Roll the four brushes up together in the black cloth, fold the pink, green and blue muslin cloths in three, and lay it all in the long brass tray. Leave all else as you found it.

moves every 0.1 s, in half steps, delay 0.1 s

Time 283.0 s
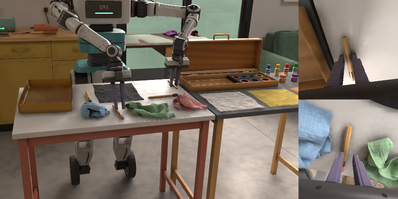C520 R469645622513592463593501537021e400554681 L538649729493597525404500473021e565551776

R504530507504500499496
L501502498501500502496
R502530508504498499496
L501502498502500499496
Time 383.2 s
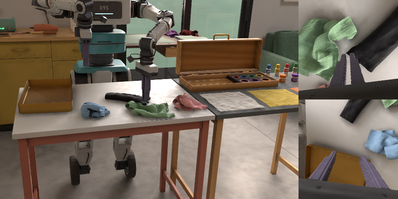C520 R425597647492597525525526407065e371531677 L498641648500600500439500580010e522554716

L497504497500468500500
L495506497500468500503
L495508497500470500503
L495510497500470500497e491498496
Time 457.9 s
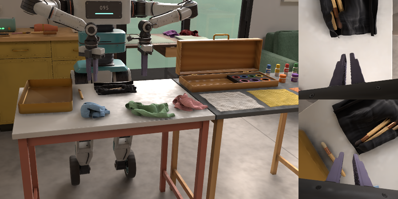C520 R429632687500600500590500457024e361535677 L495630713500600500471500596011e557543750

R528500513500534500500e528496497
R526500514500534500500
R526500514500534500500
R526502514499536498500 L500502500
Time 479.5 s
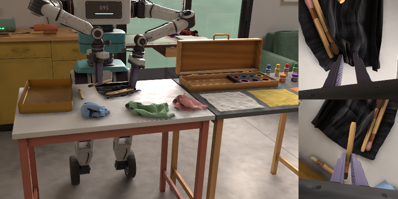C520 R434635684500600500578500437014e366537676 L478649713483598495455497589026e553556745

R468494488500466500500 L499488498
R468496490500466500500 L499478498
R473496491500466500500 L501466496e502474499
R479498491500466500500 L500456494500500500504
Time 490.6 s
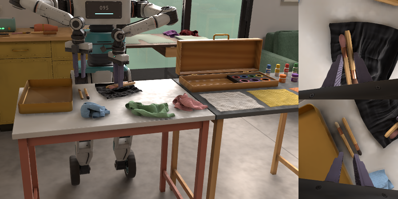C520 R414623672500600500595500468027e344530682 L464638688500600500440500580030e528548719

L573490501500516500500
L589492499499516498500
L593492500499514498500
L591494501500514500500e553488552
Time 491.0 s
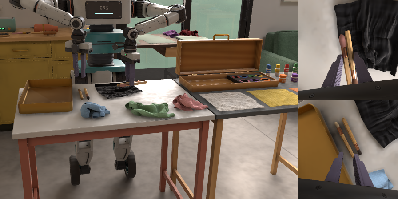C520 R414623673500600500595500468027e343530682 L484635688500600499451500587030e541547729

L585498500502514499500e543490546
L579502500502512499500e536496542
L574506497499512498500
L574512497499512498500
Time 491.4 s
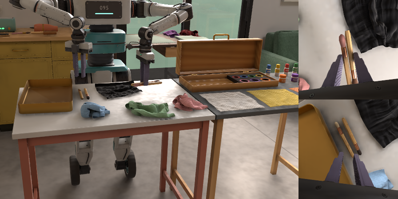C520 R414623673500600500595500468027e344530682 L500636688500600500459500591030e550545739

L574516497500510500500
L569520496500510500500
L561522496499512498500
L545522498499512498500
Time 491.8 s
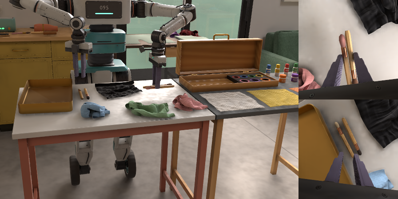C520 R414623673500600500595500468027e344530682 L515640687500600500467500594030e554548746

L531520498500510500500
L516520500500506500500
L506522500
L502524499
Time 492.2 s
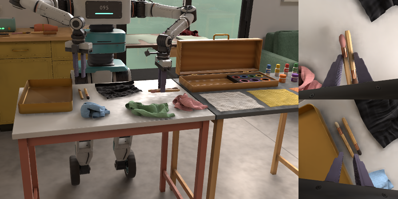C520 R414623673500600500595500468027e344530682 L519646687500600500471500596030e555550747

L500522500e496502493
L500518500
L500512500
hold
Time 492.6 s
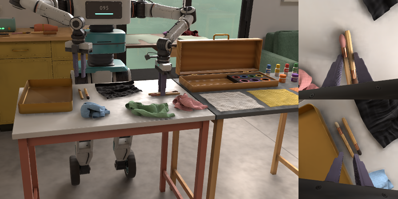C520 R414623673500600500595500468027e344530682 L519649687500600500471500596030e554551746

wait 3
L500502500500500500510
L500502500500500500505
hold
hold
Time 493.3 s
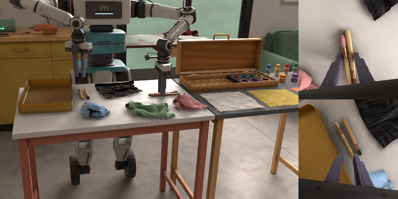C520 R414623673500600500595500468027e344530682 L519649687500600500471500596040e554551746

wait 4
L500500500500500500505
hold
hold
hold
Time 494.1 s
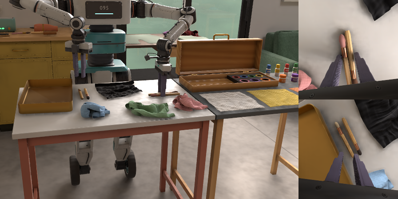C520 R414623673500600500595500468027e344530682 L519649687500600500471500596035e554551746

hold
hold
L500492500
L500478500
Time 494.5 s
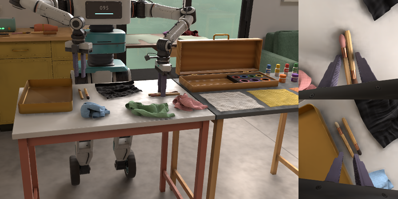C520 R414623673500600500595500468027e344530682 L519649687500600500471500596040e555551746

L500466500
L500456500
R501500502500508500500 L499456502
R503500503500522500500 L497464505
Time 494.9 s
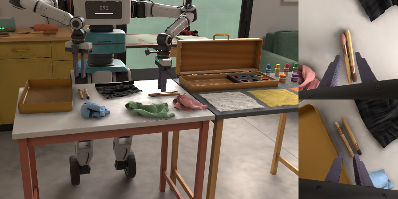C520 R414623673500600500593500464027e344530682 L519639688500600500471500596040e556547748

R506498509500532500500e510488499 L490470509
R508498514500536500500e512488499 L484470517
R511498520500536500500 L478472525
R513498526500536500500 L471474532
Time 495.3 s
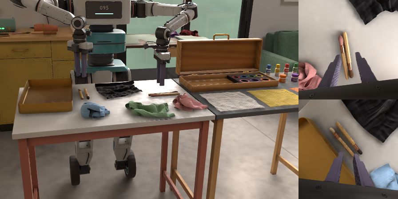C520 R416623676500600500582500443027e346528682 L516633691500600500471500596040e557545750

R516496531500536500500 L464474536
R519496534500534500500 L459474542
R522496538500536500503 L455476547e502484506
R526496543500536500500 L450478553e501484504
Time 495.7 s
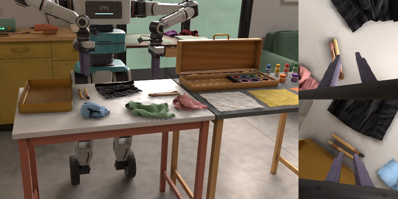C520 R420622683500600500564500423027e350527681 L507628700500600500471500596040e558542753

R527496547500536500500 L443482559e498486499
R528496551502536499500 L438484564e494492491
R528494551502536499500 L436486569e490494484
R530494552500536500500 L432486572
